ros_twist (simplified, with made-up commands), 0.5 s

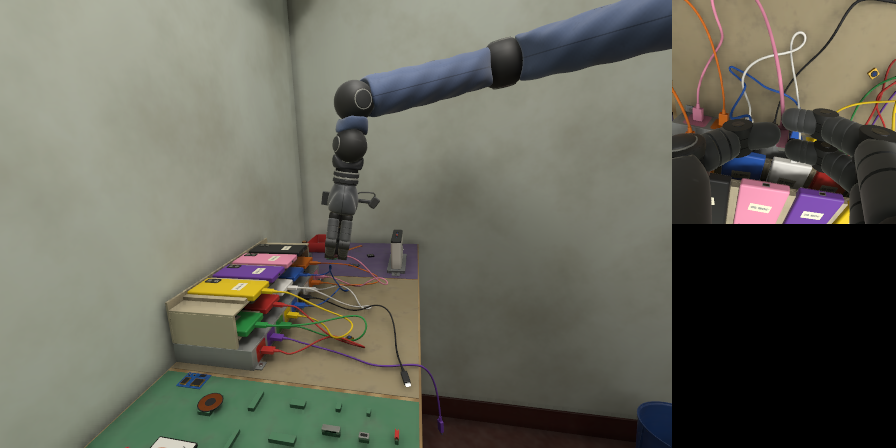R 884 -161 938, 15 8 -98, -45 89 1, 2, tips 0 -15 159, 15 7 162, -15 12 160. Base. Camera 495 499 1200, 49 -84 -23, -87 -49 -5

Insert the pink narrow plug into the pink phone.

twist: {linear: {x: 0.114, y: 0.037, z: -0.031}, angular: {x: 0.00, y: -0.04, z: -0.36}}
gripper: {position: 0.000}
thumb: {thumb_x: 0.000, thumb_y: 0.005, thumb_z: -0.005}
index: {index_x: 0.000, index_y: -0.006, index_z: -0.003}
middle: {middle_x: 0.000, middle_y: -0.006, middle_z: -0.004}
cmd_vel: {linear: {x: 0.000, y: 0.000}, angular: {z: 0.000}}
